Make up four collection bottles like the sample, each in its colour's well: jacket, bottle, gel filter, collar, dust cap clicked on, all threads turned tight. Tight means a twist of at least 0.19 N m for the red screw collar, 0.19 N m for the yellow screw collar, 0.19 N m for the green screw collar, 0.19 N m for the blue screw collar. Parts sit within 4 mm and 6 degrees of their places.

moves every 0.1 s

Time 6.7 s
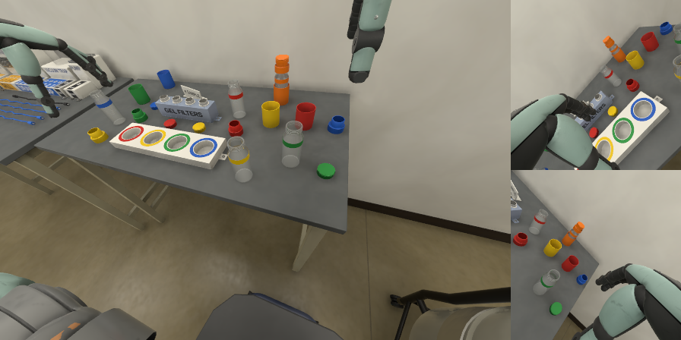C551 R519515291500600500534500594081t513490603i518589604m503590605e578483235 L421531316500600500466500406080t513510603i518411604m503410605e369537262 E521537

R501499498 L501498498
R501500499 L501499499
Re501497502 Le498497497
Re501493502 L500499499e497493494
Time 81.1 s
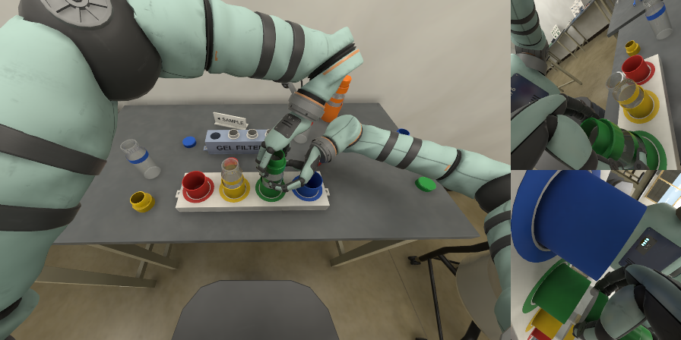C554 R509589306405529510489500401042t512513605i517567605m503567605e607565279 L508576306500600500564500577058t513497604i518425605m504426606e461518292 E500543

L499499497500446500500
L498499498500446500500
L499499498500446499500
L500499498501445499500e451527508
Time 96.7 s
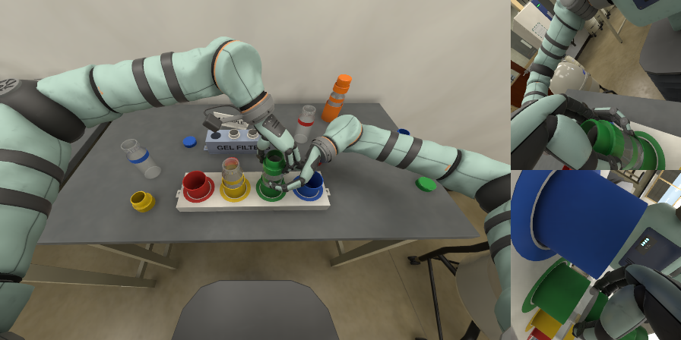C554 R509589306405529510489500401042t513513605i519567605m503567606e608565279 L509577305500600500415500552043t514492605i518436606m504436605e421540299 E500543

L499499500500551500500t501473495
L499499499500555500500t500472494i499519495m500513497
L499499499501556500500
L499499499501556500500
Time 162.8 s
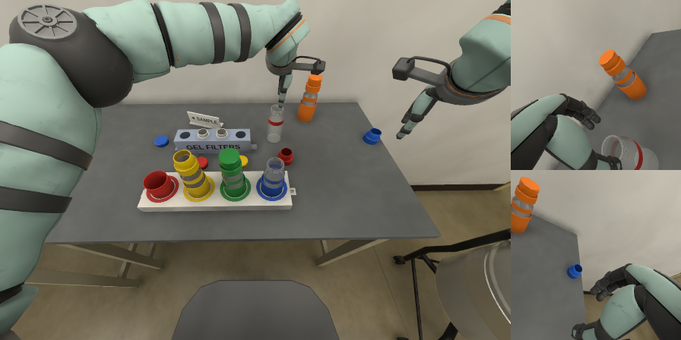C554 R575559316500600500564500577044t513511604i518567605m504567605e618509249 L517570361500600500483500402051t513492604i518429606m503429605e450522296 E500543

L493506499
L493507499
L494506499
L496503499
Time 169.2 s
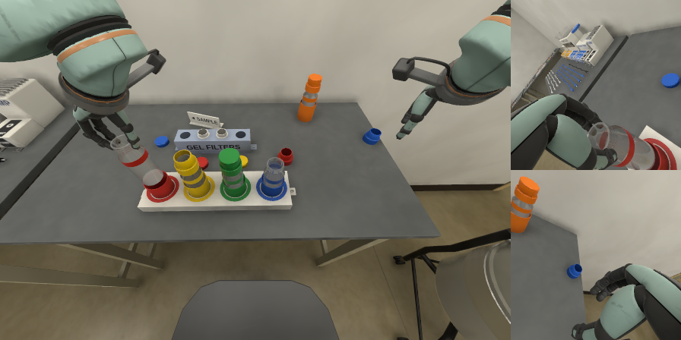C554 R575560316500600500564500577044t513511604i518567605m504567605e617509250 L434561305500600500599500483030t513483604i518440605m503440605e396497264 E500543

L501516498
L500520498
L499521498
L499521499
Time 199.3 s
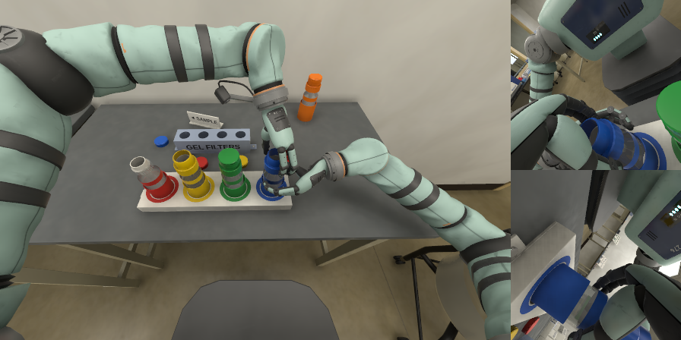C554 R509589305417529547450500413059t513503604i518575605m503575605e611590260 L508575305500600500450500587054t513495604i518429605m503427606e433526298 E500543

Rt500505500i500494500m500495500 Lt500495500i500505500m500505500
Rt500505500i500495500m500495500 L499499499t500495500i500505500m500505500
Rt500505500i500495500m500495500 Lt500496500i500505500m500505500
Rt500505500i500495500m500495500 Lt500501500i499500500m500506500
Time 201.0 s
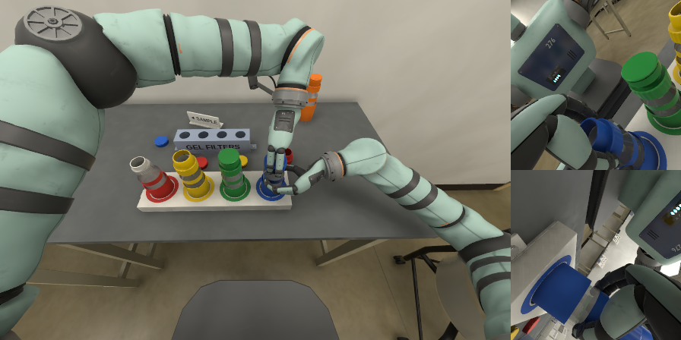C554 R509589305417529548450500413042t513512605i518566605m503566605e610590261 L508575306500600500525500597042t513489604i518434605m503434605e453521295 E500543

L499499499500554500500
L499499499501554500500
L499499499501554500500
L499499499500554500500
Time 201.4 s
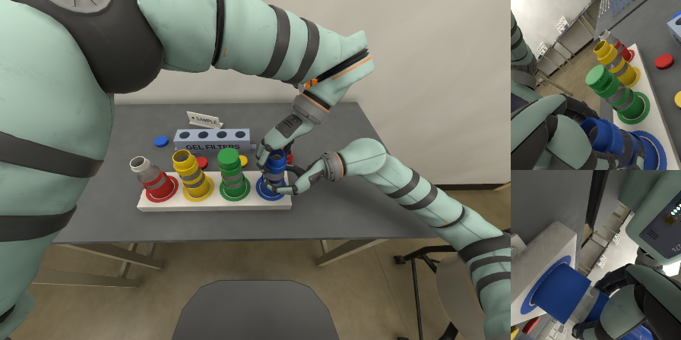C554 R509589305417529548450500413042t513512605i518566605m503566605e610590261 L508575306500600500588500547042t513489604i519435605m503434605e466512287 E500543

L499499499500554500500
L499499499500553500500i499519496
L499499499500553500500
L499499499500553500500
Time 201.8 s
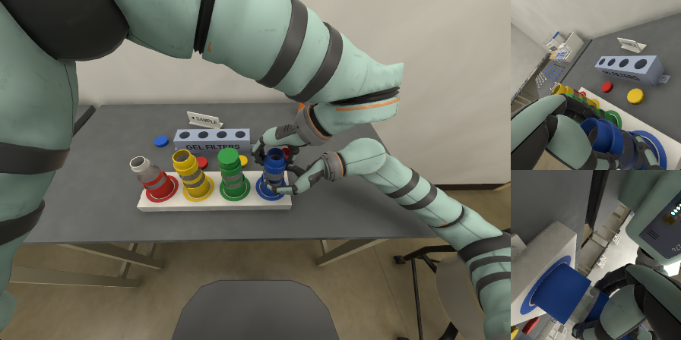C554 R509589305417529547450500413042t513512605i518566605m503566605e610590261 L508576306500600500594500466042t513489604i519435605m503435606e465503283 E500543

L499499499500553500500
L499499498500553500500
L500499498500553499500
L499499499499553499500
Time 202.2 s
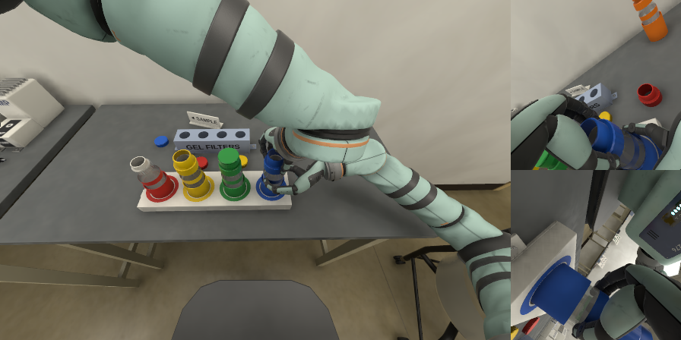C554 R509589305417529548450500413042t513512605i518566605m503566605e610590261 L509576306500600500538500408042t513489604i519435605m503435606e452497283 E500543

L499499498499553500500
L499499498500553499500
L499499498500548499500
L498499499499540499500
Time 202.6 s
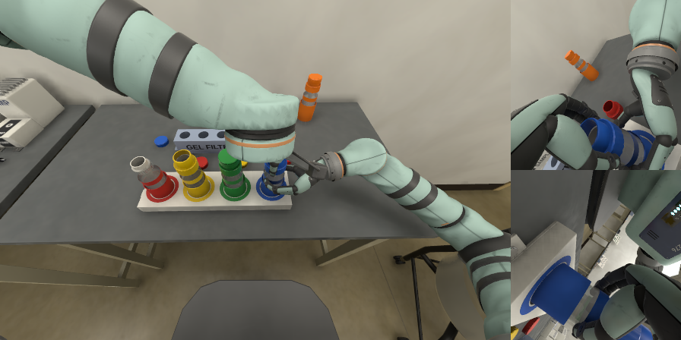C554 R509589305417529548450500413041t513512605i518566605m503566605e610590261 L509576306499600501461500408042t514489604i519435605m503435606e432500285 E500543

L498499499499526499500t500485498i499510499m501505499
L499498499499511499500t500501500i500501500m500501500
Li500499500m500499500
Lt500501500i500499500m500499500
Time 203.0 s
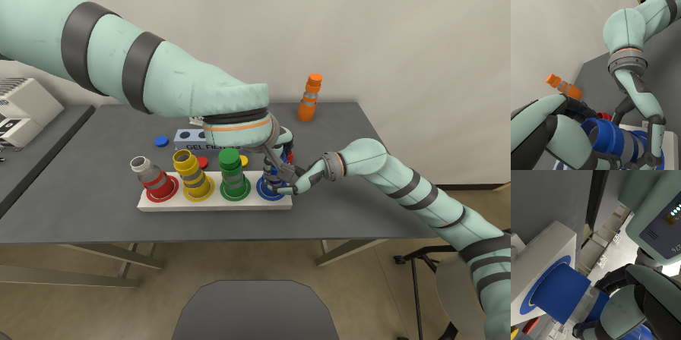C554 R509589305417529548450500413041t513512605i518566605m503566605e610590261 L509575305500600500439500420045t514491605i518433606m503433606e426503286 E500543

Lt500501500i500498500m500498500
Lt500502500i500498500m500498500
Lt500507500i500492500m500492500
Lt499506500
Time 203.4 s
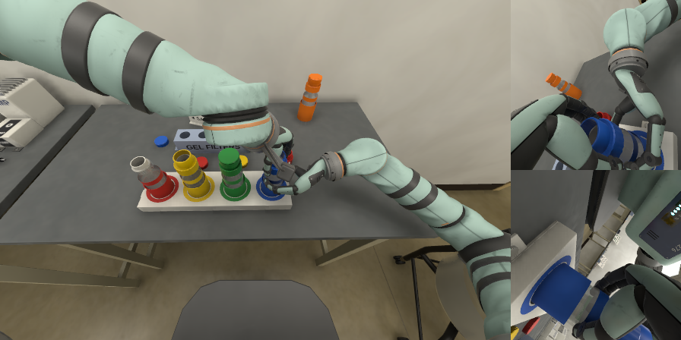C554 R509589305417529548450500413041t513512605i518566605m503566605e610590261 L509575306500600500440500420052t514494605i519429606m503429606e425503286 E500543

L499498499t499503500i499496500m500496500
hold
L499498499500488500500
L499500500500470500500t500499500i500501500m501500499
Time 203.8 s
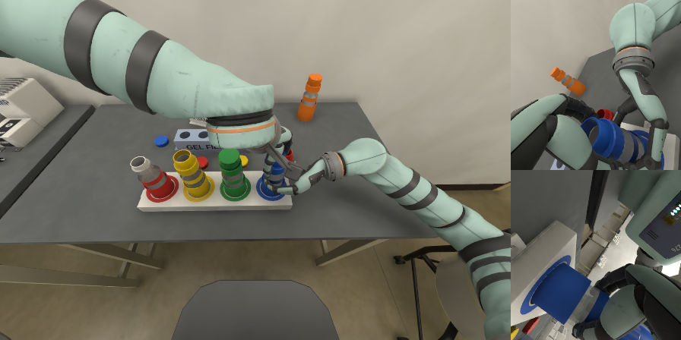C554 R509589305417529547450500413041t513512605i518566605m503566605e610590261 L509575306500600500446500416059t513497605i518425606m503425606e427502286 E500543

L500500500500456500500
L501499500500448501500
L500499500501445501500
L499499499501445501500
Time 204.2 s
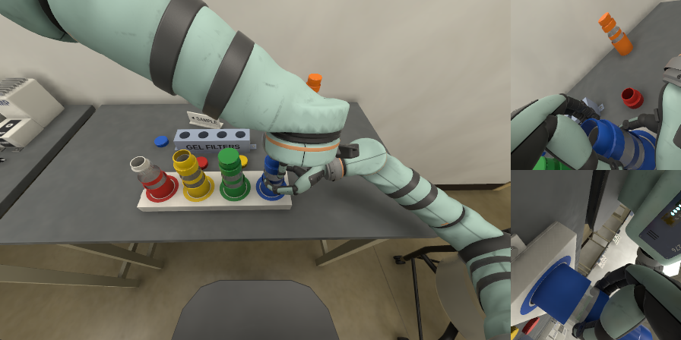C554 R509589305417529547450500413041t513512605i518566605m503566605e610590261 L509576306500600500528500404058t513496605i518425606m504425605e446498284 E500543

L498498499501444500500
L498498499501444500500
L498499499500445501500e531515501
L498499499500446500500
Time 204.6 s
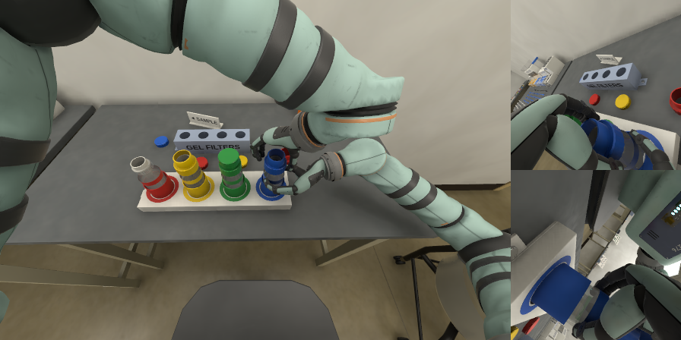C554 R509589306417529547450500413041t513512605i518566605m503566605e610590261 L509576307500600500591500459058t513496605i518425606m504425605e463502283 E500543

L498499499500446500500
L498499499500446500500
L498499498500445500500
L498499498500445500500
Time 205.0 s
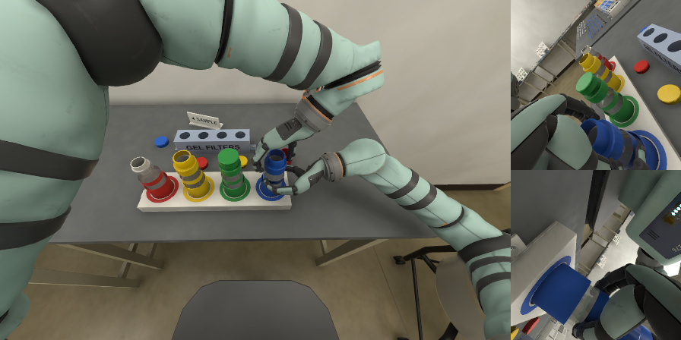C554 R509589306417529547450500413041t513512605i518566605m503566605e610590261 L508576306500600500591500542058t513496605i518425606m504425605e467510286 E500543

L498499499500446500500
L498499498500446500500
L498499498500446500500
L498499498500446500500
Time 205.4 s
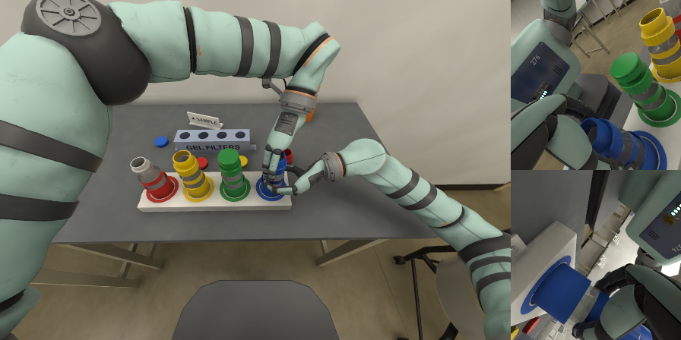C554 R509589305417529547450500413041t513512605i518566605m503566605e610590261 L508576306500600500529500596058t513496605i518425606m504425605e457519294 E500543

L498499498500445500500
L498499498500445499500e449522512
L499499498501445499500
L500498498501445499500
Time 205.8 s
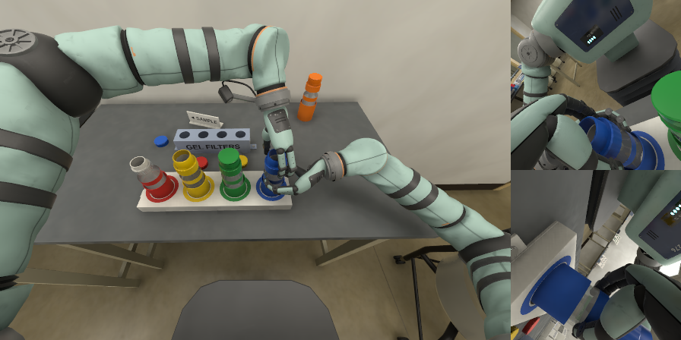C554 R509589305417529547450500413041t513512605i518566605m503566605e610590260 L508576306499600500447499585058t513496605i518425606m504425605e435527298 E500543

L500498497500445499500
L500498497500444499500i500499500m500501500
L500498498501450499500t500495500i500504500m500505500
L500498498501461498500
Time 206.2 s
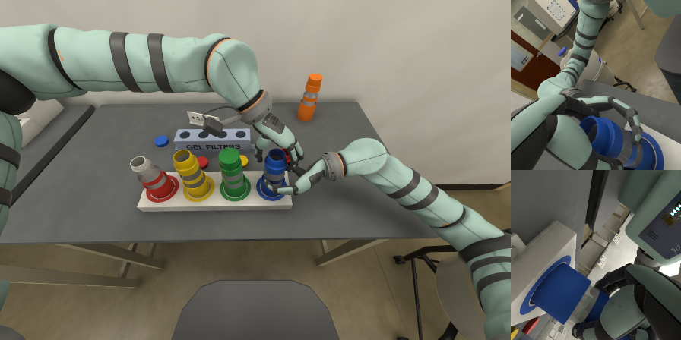C554 R509589305417529547450500413041t513512605i518566605m503566605e611590261 L509576306499600500402499522054t513494605i518427606m504428605e418524294 E500543

L501498498501475498500m500505500
Rt502532490 L500498498500490499500t500496500i500504500m500505500
L500498498500498500500t500496500i500504500m500505500
Lt500496500i500504500m500505500
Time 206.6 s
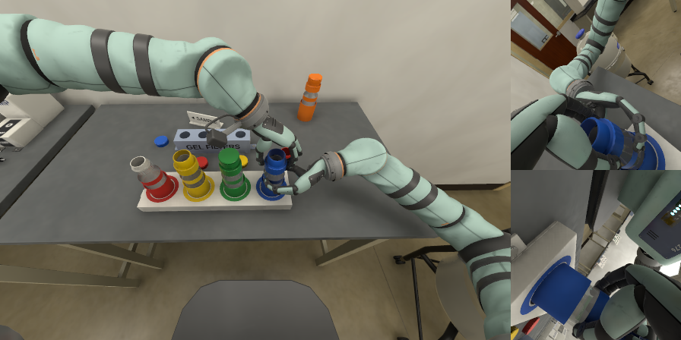C554 R509589305417529547450500413041t513512604i518566605m503566605e610590261 L509576305500600500400500506046t513491605i518432606m504433605e415520292 E500543

Lt500501500i500505500m500499500
Lt500499500i500501500m499500500
Lt500487499i500506499m500504499
L499499499t501476496i500513498m500508499
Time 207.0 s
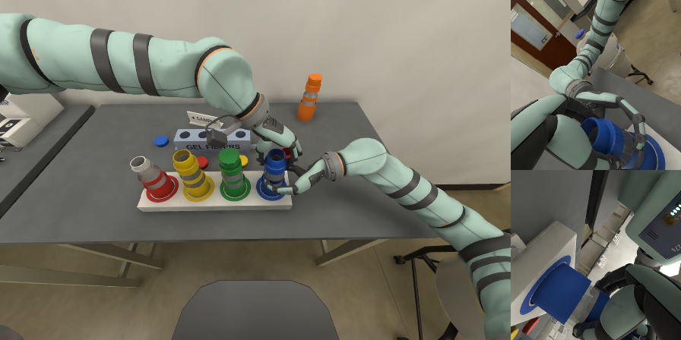C554 R509589305417529547450500413041t512512604i518566605m503566605e610590261 L509576305500600500400500507044t513490605i518433605m503433605e416520292 E500543

L499499499500504500500t502472494i499517497m500510498
L498499499500521500500
L498499500500538500500t502472493i499519496m500512497
L499499500500548500500i500520496
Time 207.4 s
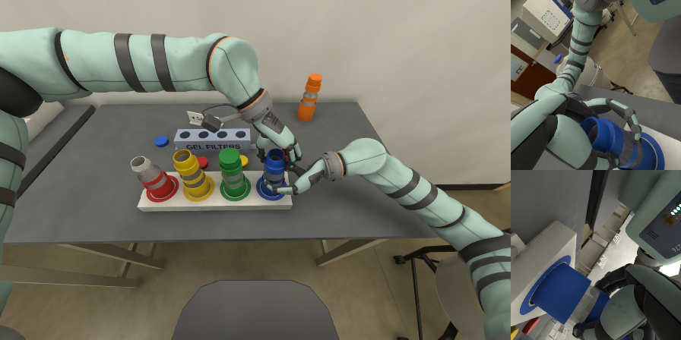C554 R509589305417529548450500413041t512512604i518566605m503566605e610590261 L508576306500600500411500545042t513488605i517433605m503434605e419526295 E500543

L499499499501554500500
L499499499501556500500
L499499499500555501500
L499499499500556501500
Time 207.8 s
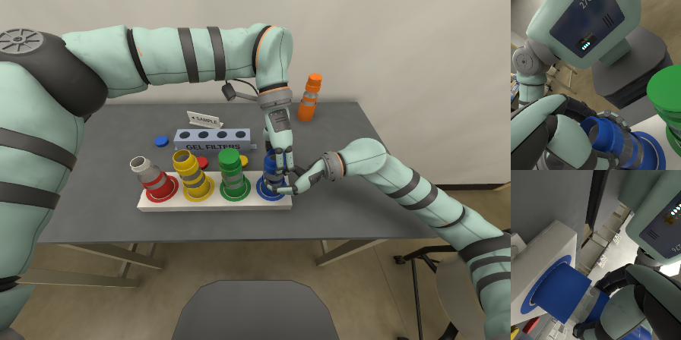C554 R509589305417529548450500413041t512512604i518566605m503566605e610590261 L508576306500600500475500597042t513488605i518433606m503434605e437527298 E500543

L499499499501556500500
L499499499501556500500
L498499499500556500500t501475494i499518496m501510498
L499499499500555500500t501478495i499516497m501509498
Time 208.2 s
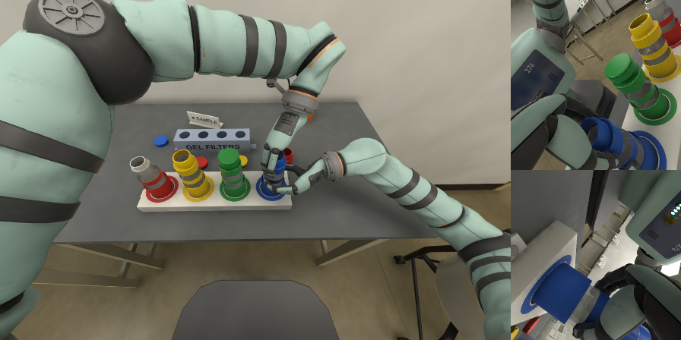C554 R509589305417529548450500413041t512512604i518566605m503566605e610590261 L508576306500600500556500583042t513488605i518434605m503434605e458519293 E500543

L499499499501555500500t501481496i499514497m501508498
L499499499500556500500t501480496
L498499499500556500500
L499499499500555500500
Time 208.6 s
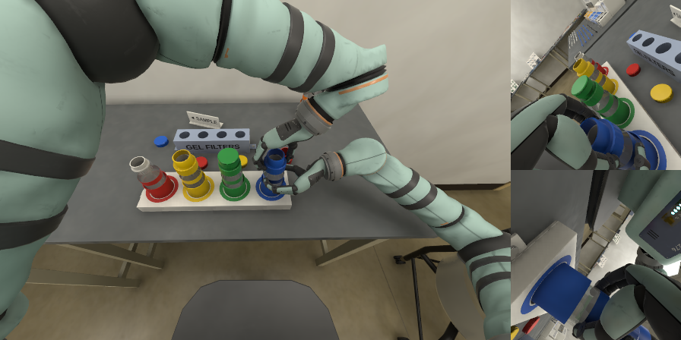C554 R509589305417529548450499413041t513512604i518566605m503566605e610590261 L508576306500600500599500511042t513489604i517434605m503434605e467509285 E500543

L499499499500555500500t501477496
L499499499500555500500t502475494i500515497m501509498
L499499499500555500500t502472494i500517497
L499499499500555500500t502471493i500518497m501510498
